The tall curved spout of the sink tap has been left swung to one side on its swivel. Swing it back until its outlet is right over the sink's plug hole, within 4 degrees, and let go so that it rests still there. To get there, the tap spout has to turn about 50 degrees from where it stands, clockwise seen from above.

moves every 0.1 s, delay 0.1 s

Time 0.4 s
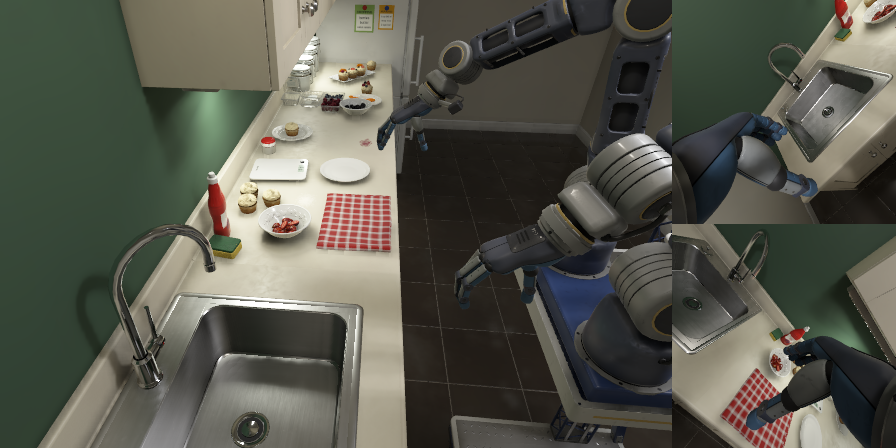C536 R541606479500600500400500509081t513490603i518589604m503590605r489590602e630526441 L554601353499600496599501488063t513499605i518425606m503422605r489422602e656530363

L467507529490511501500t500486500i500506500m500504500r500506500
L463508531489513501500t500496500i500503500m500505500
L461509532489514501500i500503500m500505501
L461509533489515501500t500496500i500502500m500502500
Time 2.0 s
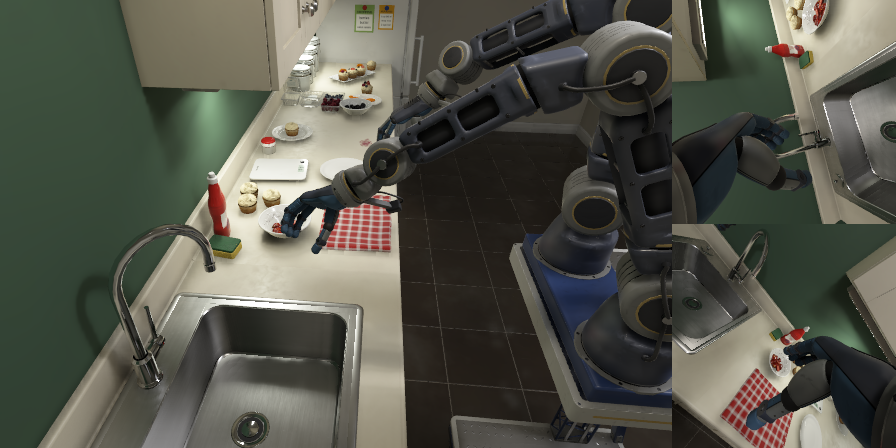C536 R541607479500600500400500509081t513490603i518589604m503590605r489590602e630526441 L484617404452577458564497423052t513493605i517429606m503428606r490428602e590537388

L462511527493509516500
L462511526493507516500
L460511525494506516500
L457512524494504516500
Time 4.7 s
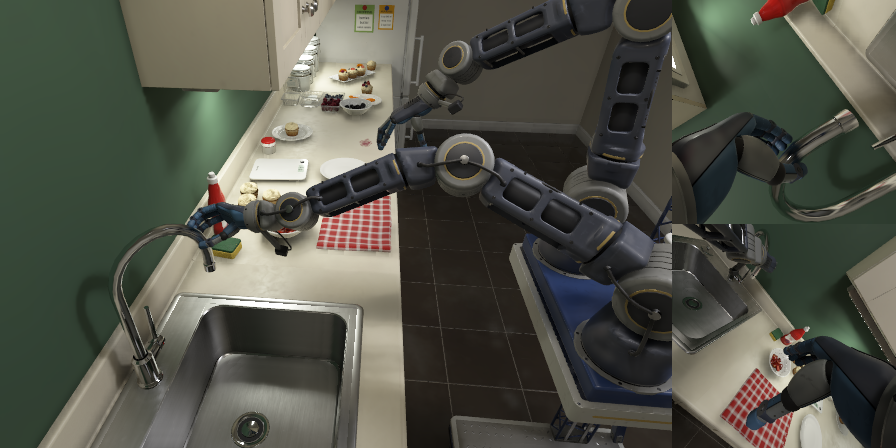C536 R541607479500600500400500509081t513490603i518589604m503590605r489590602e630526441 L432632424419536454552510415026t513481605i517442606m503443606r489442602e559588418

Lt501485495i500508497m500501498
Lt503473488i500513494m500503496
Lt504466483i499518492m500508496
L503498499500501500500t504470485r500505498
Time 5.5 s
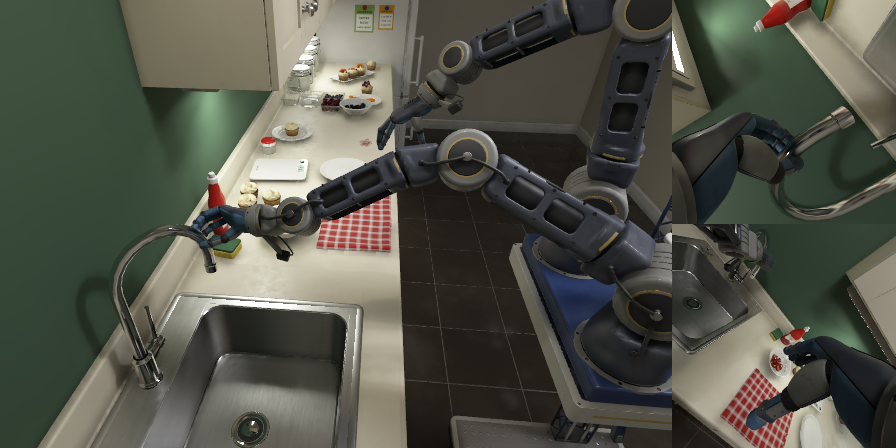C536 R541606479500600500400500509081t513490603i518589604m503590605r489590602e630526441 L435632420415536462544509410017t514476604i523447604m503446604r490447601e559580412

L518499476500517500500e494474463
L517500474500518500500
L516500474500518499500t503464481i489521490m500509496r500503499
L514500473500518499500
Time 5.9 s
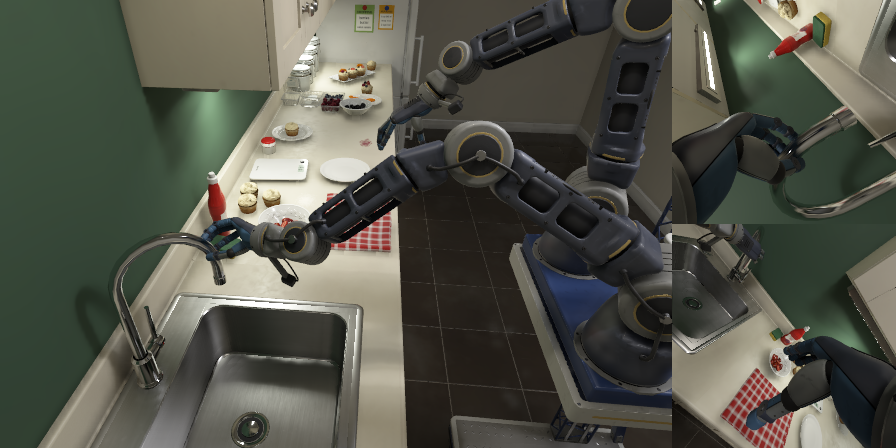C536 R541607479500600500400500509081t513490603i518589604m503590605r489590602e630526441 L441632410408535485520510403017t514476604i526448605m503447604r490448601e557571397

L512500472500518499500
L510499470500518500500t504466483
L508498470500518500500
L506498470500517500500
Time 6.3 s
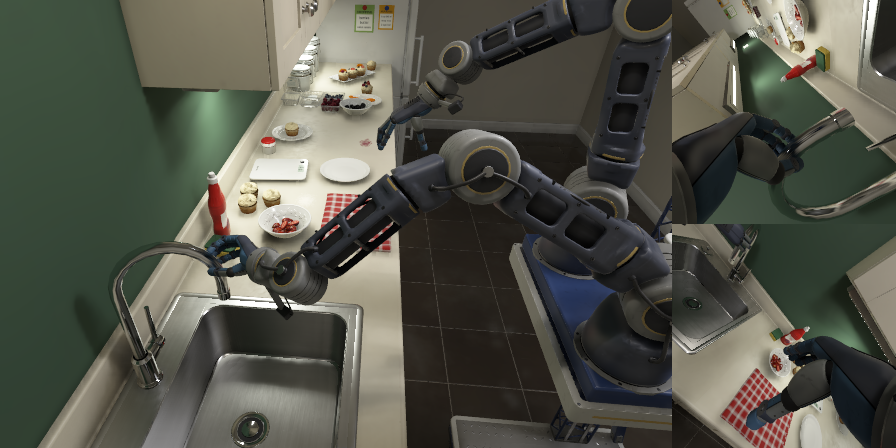C536 R541607479500600500400500509081t513490603i518589604m503590605r489590602e630526441 L445632399407536509494510401017t513476604i522447605m503446605r490447601e553572384

L504498470500517500500
L503498473500515500500i494523489
L502499477500513500500
L501499484500509500500
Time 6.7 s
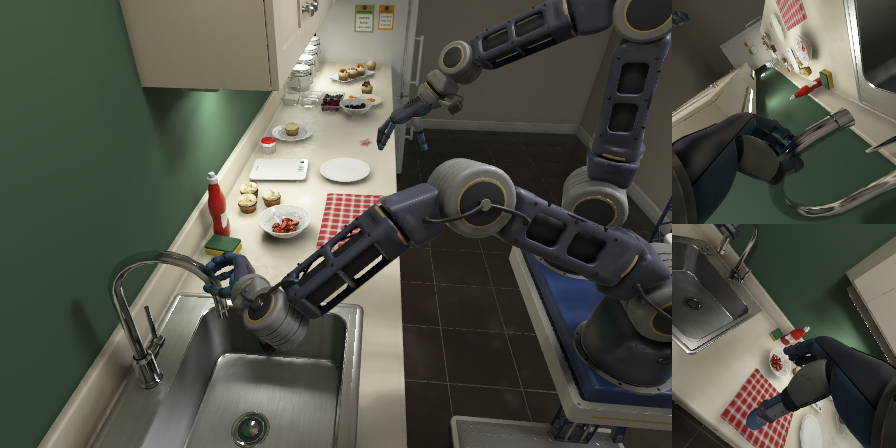C536 R541606479500600500400500509081t513490603i518589604m503590605r489590602e630526441 L446632389412536530472510404017t513476604i521447605m503446605r490447601e548579373

L501498489500506500500t506466482
L502498495
L502498497500501500500
Lt506465482i496524488m502511495
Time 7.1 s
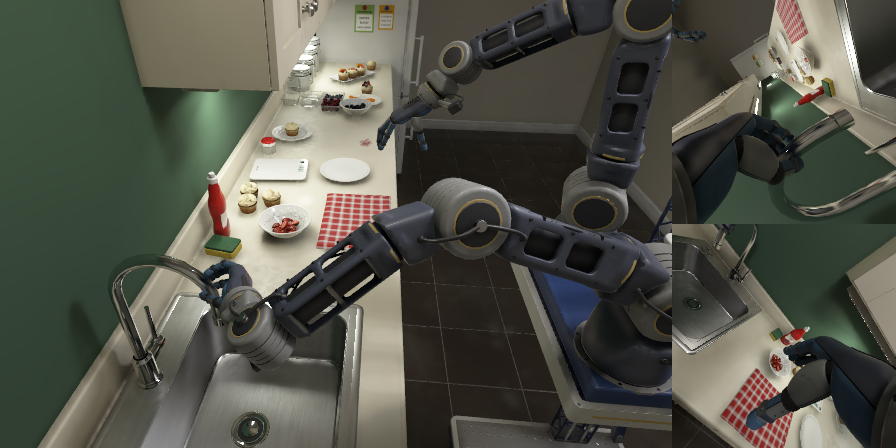C536 R541607479500600500400500509081t513490603i518589604m503590605r489590602e630526441 L446632386414536535466510406017t513476604i521447605m503446605r490447601e546582369

hold
L501499500500500500500
Li500521491r501503500
hold
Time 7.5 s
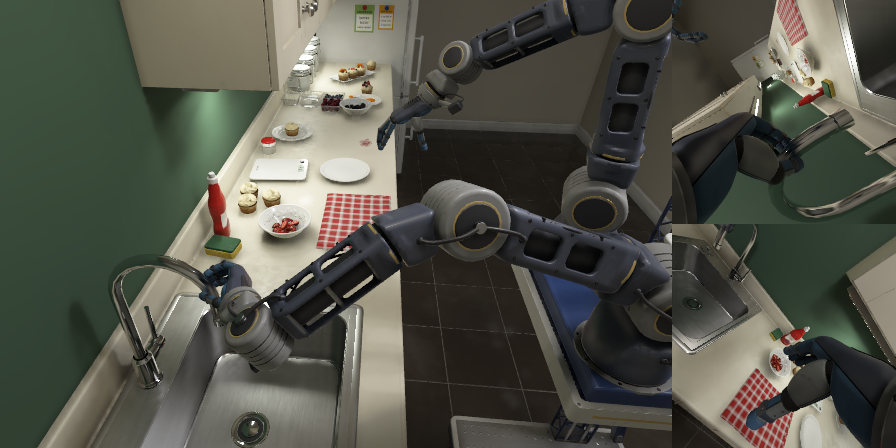C536 R541606479500600500400500509081t513490603i518589604m503590605r489590602e630526441 L446632386414537535466509406017t513476604i515447605m504446604r490447602e546582369

hold
Lm500510496r500505499
Lt503479492i501512496m500506498r500503499
Lt500498500i500501500m500501500r500501500
Lt500502500i500498500m500498500r500498500
Lt500503500i499496500m500496500r500495500
Lt500509500i500491500m500490500r500491500
Lt500523500i500477500m500478500r500479500
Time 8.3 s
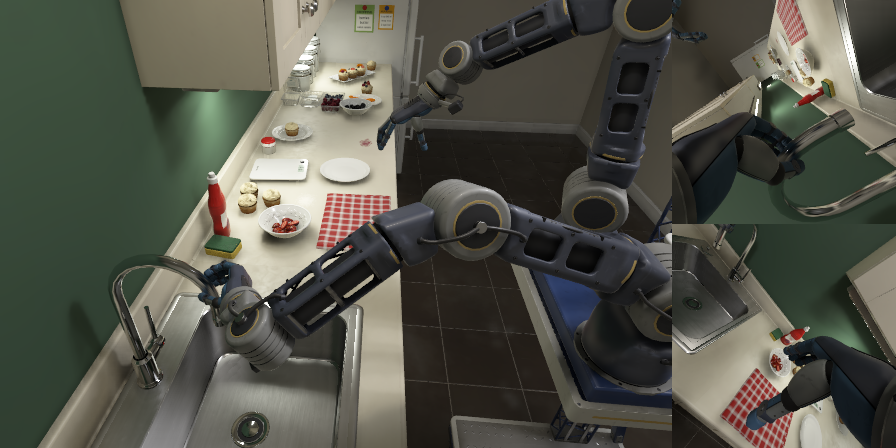C536 R541607479500600500400500509081t513490603i518589604m503590605r489590602e630526441 L446632386414537535466510406023t513479604i515444605m504443605r490444602e546582369

Lt500524500i501477500m500481501r500480501
Lt500516500i501484500m499485500r500484500
Li502494500m499493500r500491499
hold
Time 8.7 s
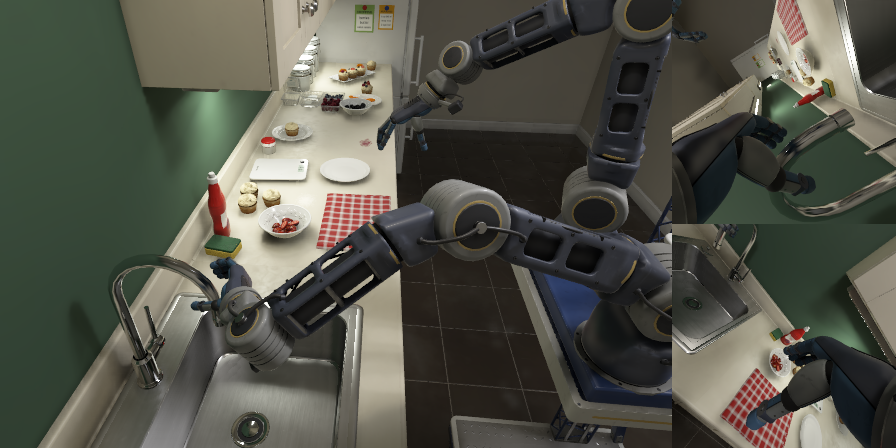C536 R541607479500600500400500509081t513490603i518589604m503590605r489590602e630526441 L446632386414537535466510406068t512502604i516420605m504422605r490422603e546582369

L504498499
L510495497
L518492494500498501500
L529490489500495501500
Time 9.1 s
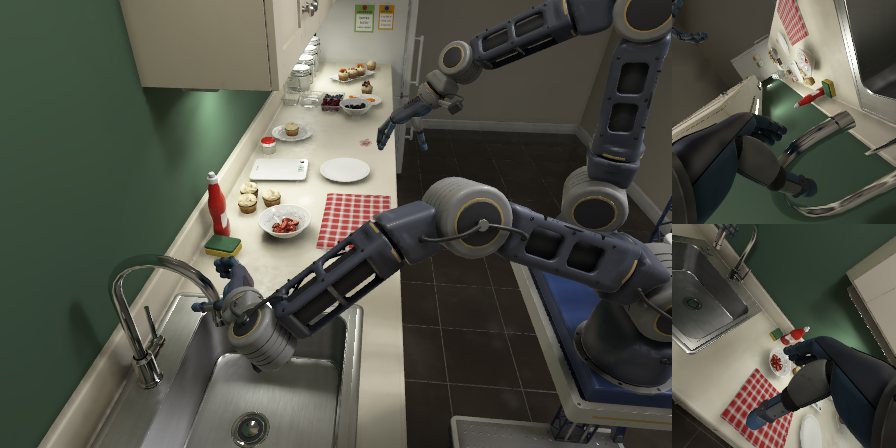C536 R541607479500600500400500509081t513490603i518589604m503590605r489590602e630526441 L449632385414536535467510406070t512502604i517420605m503420605r490419602e548577370

L539490485500492500500
L545490482500488500500
L545492482500487500500
L542495484500488500500
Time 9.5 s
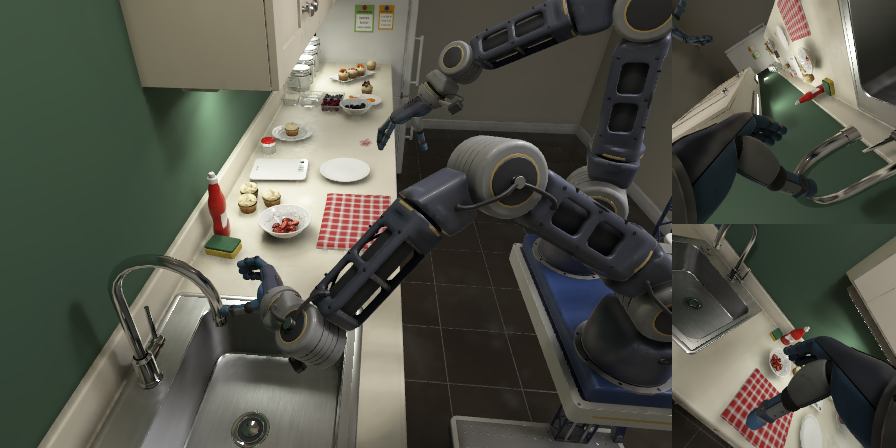C536 R541607479500600500400500509081t513490603i518589604m503590605r489590602e630526441 L465628378409535522480510402070t512502604i517420605m503420605r490419602e560560372

L534498486500490499500
L523499491500493499500
L513499495500496500500
hold
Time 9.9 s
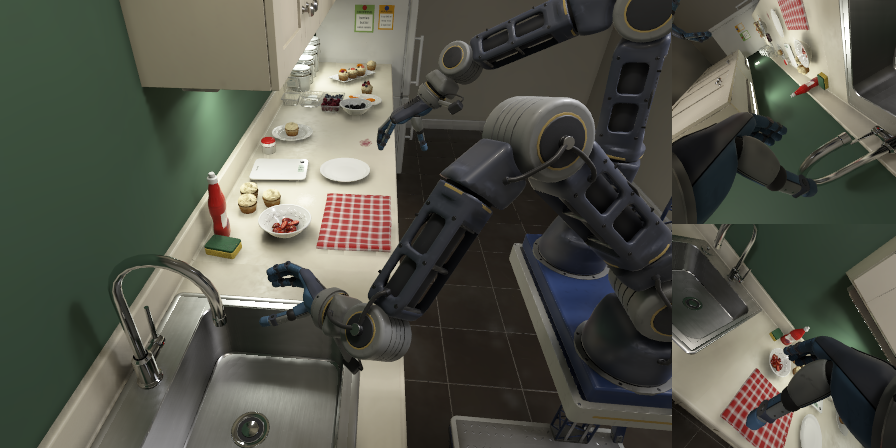C536 R541606479500600500400500509081t513490603i518589604m503590605r489590602e630526441 L477627373407536510493510401070t512502604i517420605m503420605r490419602e566552373

hold
L501499500
hold
hold
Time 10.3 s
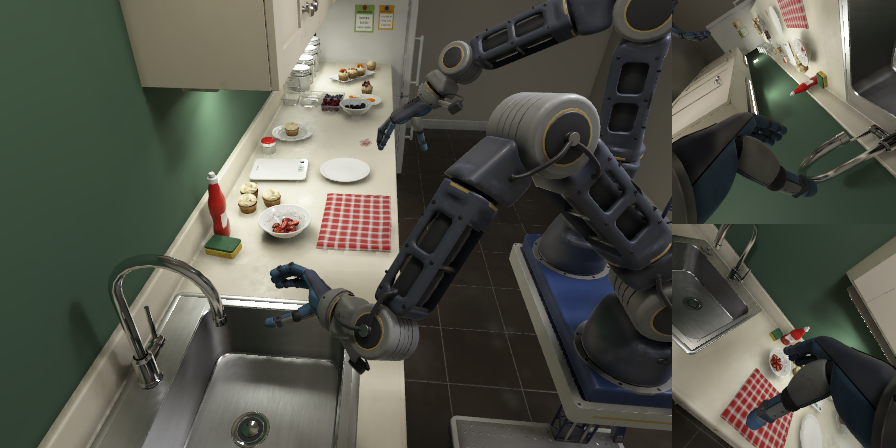C536 R541607479500600500400500509081t513490603i518589604m503590605r489590602e630526441 L477627373407536509494510401070t512502604i517420605m503420605r490419602e566552373

hold
hold
hold
hold
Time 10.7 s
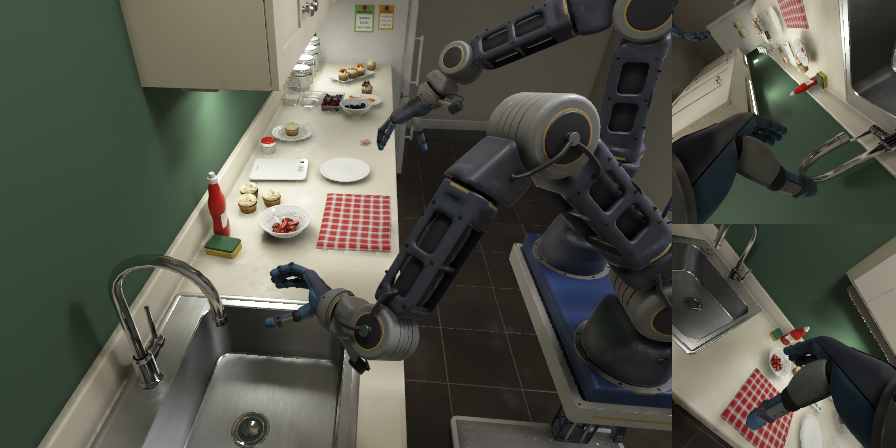C536 R541607479500600500400500509081t513490603i518589604m503590605r489590602e630526441 L478627373407536509494510401070t512502604i517420605m503420605r490419602e566552373

hold
hold
hold
hold
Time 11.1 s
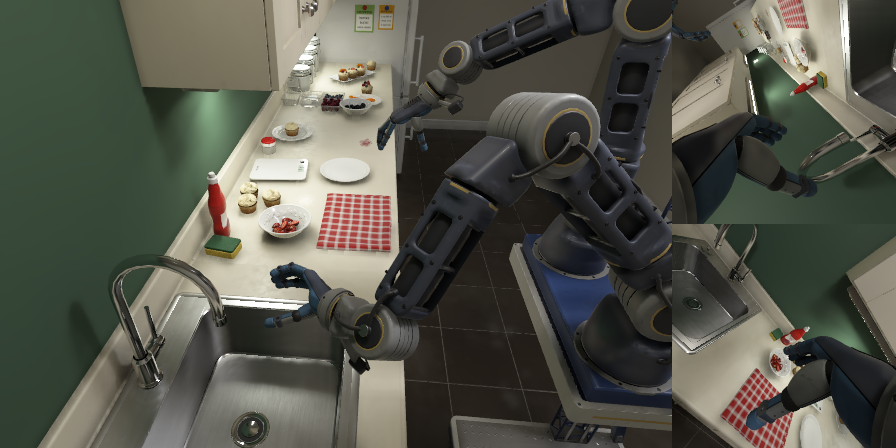C536 R541607479500600500400500509081t513490603i518589604m503590605r489590602e630526441 L478627373407536509494510401070t512502604i517420605m503420605r490419602e566552373

done
